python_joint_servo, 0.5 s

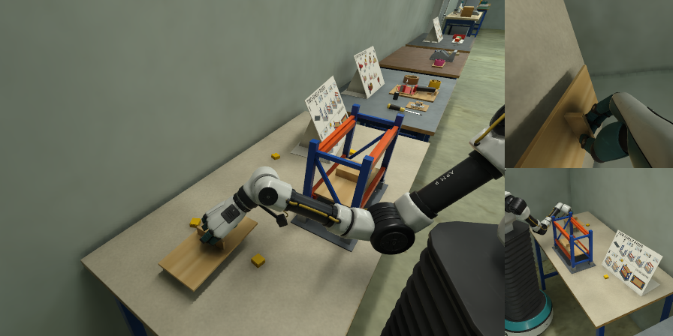R joints 31 -2 82 17 -65 -75, 647 -182 86, 53 -28 -80, 47 88 0, 3, tips 16 40 123, 24 58 125, 7 58 124, -10 42 57, -22 41 52. Torso joints 423. Base. Camera 472 350 679, 10 -83 -56, -99 -12 0
arm.servo_j([0.533, -0.041, 1.428, 0.299, -1.140, -1.306])
arm.gripper.move(0.003)
arm.move_thumb(0.016, 0.040, 0.123)
arm.move_index(0.024, 0.058, 0.125)
arm.move_middle(0.007, 0.058, 0.124)
arm.move_ring(-0.010, 0.042, 0.057)
arm.move_little(-0.022, 0.041, 0.052)
torso.move(0.423)
base.move(0.000, 0.000, 0.000)

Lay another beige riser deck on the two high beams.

arm.servo_j([0.509, -0.039, 1.538, 0.308, -1.199, -1.300])
arm.gripper.move(0.000)
arm.move_thumb(0.017, 0.053, 0.118)
arm.move_index(0.022, 0.050, 0.122)
arm.move_middle(0.006, 0.051, 0.121)
arm.move_ring(-0.010, 0.042, 0.056)
arm.move_little(-0.022, 0.042, 0.051)
